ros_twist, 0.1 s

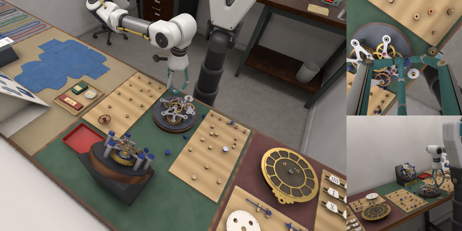R 282 -80 937, 1 0 -100, -100 0 -1, 9, tips 0 -7 198, 12 12 199, -7 -5 197. Camera 827 175 1547, -56 -25 -79, -50 86 8

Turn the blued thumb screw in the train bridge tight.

twist: {linear: {x: 0.000, y: -0.001, z: 0.000}, angular: {x: 0.00, y: 0.00, z: 0.00}}
gripper: {position: 0.014}
thumb: {thumb_x: 0.000, thumb_y: -0.056, thumb_z: 0.024}
index: {index_x: 0.077, index_y: 0.036, index_z: 0.041}
middle: {middle_x: -0.066, middle_y: 0.014, middle_z: 0.030}
